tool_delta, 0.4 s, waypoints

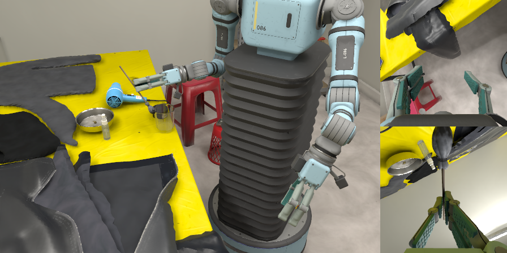R -189 553 1145, -95 11 -31, 23 -46 -86, 4. L 235 648 626, -45 85 -26, 19 37 91, 90. Camera 758, -1 54 84, 100 1 0

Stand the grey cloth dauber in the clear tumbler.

R477480437480486489496 L500500500500500500500
